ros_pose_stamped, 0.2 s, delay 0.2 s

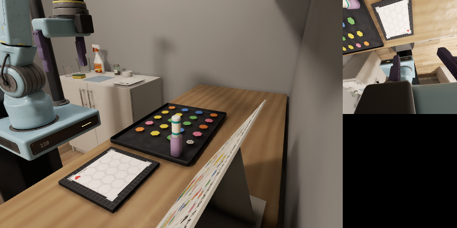R 468 -52 1121, 0 0 -100, 0 -100 0, 72. Base. Camera 883 -367 1184, -45 80 -39, 88 48 -2
pose: {position: {x: 0.4677, y: -0.0520, z: 1.1213}, orientation: {x: -1.000, y: 0.000, z: 0.000, w: 0.001}}
gripper: {position: 0.0720}
base: {forward: 0.0000, left: 0.0000, turn_left: 0.000}

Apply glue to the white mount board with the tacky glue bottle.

pose: {position: {x: 0.4677, y: -0.0508, z: 1.1214}, orientation: {x: -1.000, y: 0.000, z: 0.000, w: 0.000}}
base: {forward: 0.0000, left: 0.0708, turn_left: 0.000}
